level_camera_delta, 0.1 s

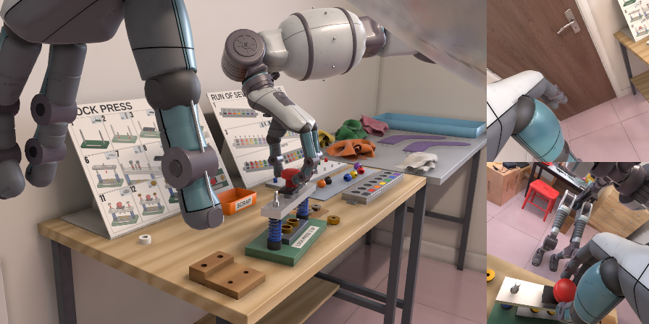R 98 234 860, 0 100 2, 73 1 -69, 34, tips 21 31 153, 34 87 155, 9 84 154. L -86 81 269, 0 100 0, 88 0 -47, 119, tips 22 14 152, 30 -130 154, 6 -130 154. Base. Camera 387, 0 24 97, 100 -2 0

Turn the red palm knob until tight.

R501499501498555501485t503517496i499489498m500491497 L500500500 B500500500
